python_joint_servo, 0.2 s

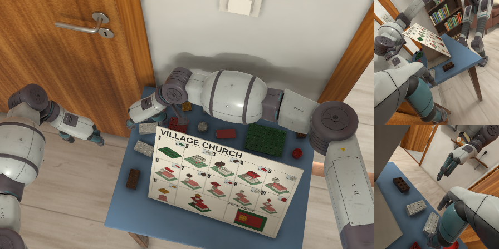R joints 115 17 -94 73 102 -48 -34, 828 138 47, 3 0 -100, 16 99 1, 52, tips 22 9 153, 21 107 154, 9 55 93. L joints 124 46 -104 63 133 -84 -103, 809 342 93, 0 0 -100, 40 92 0, 50, tips 22 -10 153, 21 -106 155, 8 -54 93. Torso joints 331. Base. Camera 227 138 1449, 37 -8 -93, -28 -96 -2
right.servo_j([2.002, 0.305, -1.636, 1.268, 1.789, -0.834, -0.595])
right.gripper.move(0.052)
right.move_thumb(0.022, 0.009, 0.153)
right.move_index(0.021, 0.107, 0.154)
right.move_middle(0.009, 0.055, 0.093)
left.servo_j([2.160, 0.795, -1.815, 1.100, 2.325, -1.468, -1.799])
left.gripper.move(0.050)
left.move_thumb(0.022, -0.010, 0.153)
left.move_index(0.021, -0.106, 0.155)
left.move_middle(0.008, -0.054, 0.093)
torso.move(0.331)
base.move(0.000, 0.000, 0.000)

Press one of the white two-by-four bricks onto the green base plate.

right.servo_j([1.985, 0.301, -1.633, 1.248, 1.792, -0.828, -0.574])
right.gripper.move(0.051)
right.move_thumb(0.022, 0.008, 0.153)
right.move_middle(0.009, 0.054, 0.093)
left.servo_j([2.160, 0.795, -1.815, 1.099, 2.325, -1.468, -1.800])
